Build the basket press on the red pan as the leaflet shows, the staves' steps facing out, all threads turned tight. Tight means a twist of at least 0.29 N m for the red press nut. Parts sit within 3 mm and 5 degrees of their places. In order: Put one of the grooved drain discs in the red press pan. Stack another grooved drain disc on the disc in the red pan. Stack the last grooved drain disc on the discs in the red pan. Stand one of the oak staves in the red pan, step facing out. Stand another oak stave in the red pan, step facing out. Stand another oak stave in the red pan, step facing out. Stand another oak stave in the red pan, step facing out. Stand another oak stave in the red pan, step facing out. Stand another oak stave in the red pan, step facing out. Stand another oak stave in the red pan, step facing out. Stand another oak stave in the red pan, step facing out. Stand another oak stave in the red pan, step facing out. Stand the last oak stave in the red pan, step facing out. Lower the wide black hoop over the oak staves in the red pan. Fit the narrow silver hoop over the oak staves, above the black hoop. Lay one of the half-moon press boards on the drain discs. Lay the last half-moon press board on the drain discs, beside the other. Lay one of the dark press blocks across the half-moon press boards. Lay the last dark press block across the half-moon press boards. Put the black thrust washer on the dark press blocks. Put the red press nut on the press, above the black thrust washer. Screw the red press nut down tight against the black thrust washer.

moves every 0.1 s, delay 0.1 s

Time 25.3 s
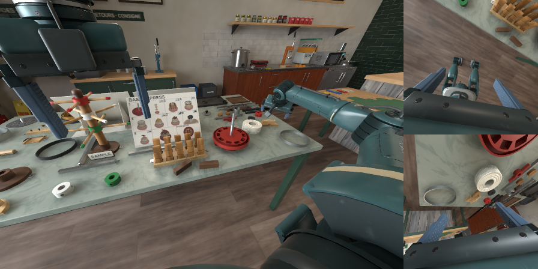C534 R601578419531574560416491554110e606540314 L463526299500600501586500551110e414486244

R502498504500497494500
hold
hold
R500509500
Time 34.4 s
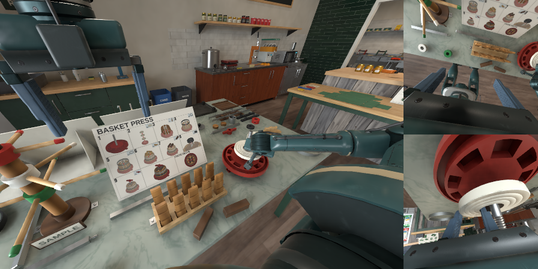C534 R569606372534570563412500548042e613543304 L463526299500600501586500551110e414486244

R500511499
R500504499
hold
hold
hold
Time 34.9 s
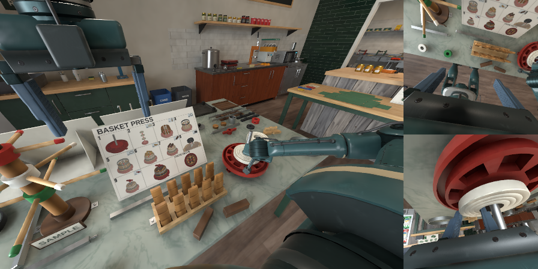C534 R569611372534570563412499548042e612544306 L463526299500600501586500551110e414486244

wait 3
R500499500
hold
hold
R499500500
R498501501
R497502502499500500500
R497503502
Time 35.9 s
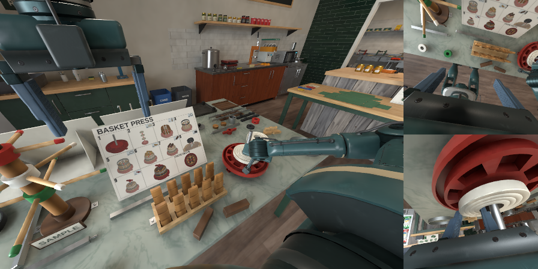C534 R569611372534570563412500548042e612544306 L463526299500600501586500551110e414486244

R497503502
R498503501
R500503500500500499510
R500502500500500499504
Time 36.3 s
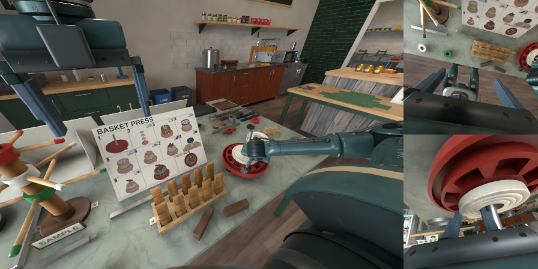C534 R568612373534570562412500548042e611544308 L463526299500600501586500551110e414486244

hold
R499500501
hold
hold
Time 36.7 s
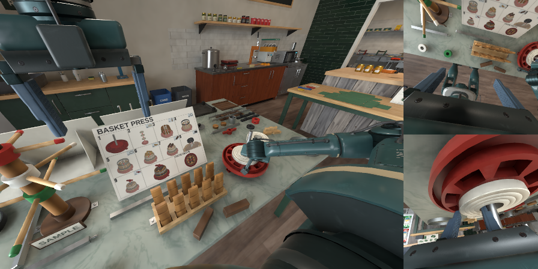C534 R568613373535570562412501548046e611545308 L463526299500600501586500551110e414486244

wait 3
R499493497
R498486493
R496483484
R494484476
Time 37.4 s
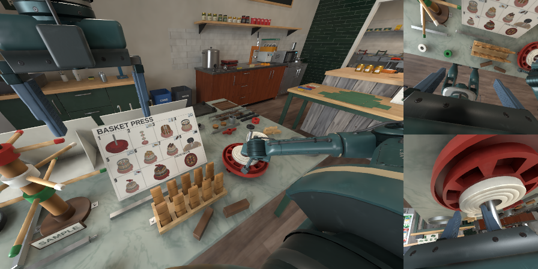C534 R568610372535570562412501548046e611544307 L463526299500600501586500551110e414486244

R494486474
R496488477
R498485487
R500478496
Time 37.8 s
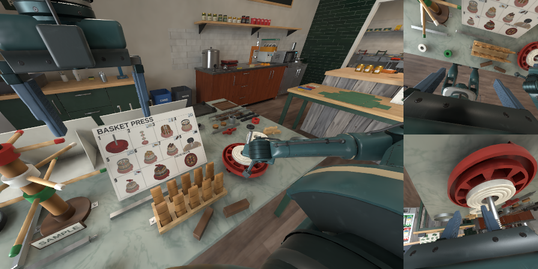C534 R565604362535570563412501548046e614542304 L463526299500600501586500551110e414486244

R502463504
R505451510
R512447521
R520455533500501500510
